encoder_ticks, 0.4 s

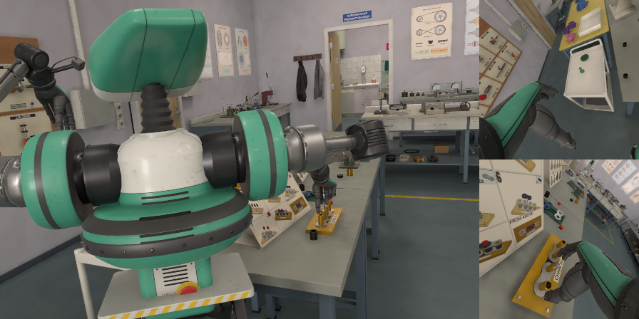R joints 87 78 -105 87 53 -45 65, 521 -531 87, 3 0 -100, 82 -57 2, 79, tips 15 0 125, 24 93 126, 6 94 126, -10 41 59, -21 40 54. L joints 97 68 -41 118 87 -110 44, 387 279 487, 0 0 -100, -100 0 0, 96, tips 15 12 123, 21 -106 124, 4 -106 125, -13 -107 122, -28 -104 102. Torso joints 297. Base. Camera -728 -43 584, 96 -15 -22, -17 -98 -9
3040,2941,857,3039,2652,1541,2786,79,15,0,125,24,93,126,6,94,126,-10,41,59,-21,40,54,3149,2825,1585,3391,3034,791,2544,96,15,12,123,21,-106,124,4,-106,125,-13,-107,122,-28,-104,102,297,0,0,2048

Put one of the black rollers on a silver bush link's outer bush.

3061,2959,880,3060,2674,1504,2751,80,15,-1,125,24,94,126,6,95,126,-10,41,65,-22,40,57,3149,2825,1585,3391,3034,791,2544,96,15,12,123,21,-106,124,4,-106,125,-13,-107,122,-28,-104,102,297,0,0,2048
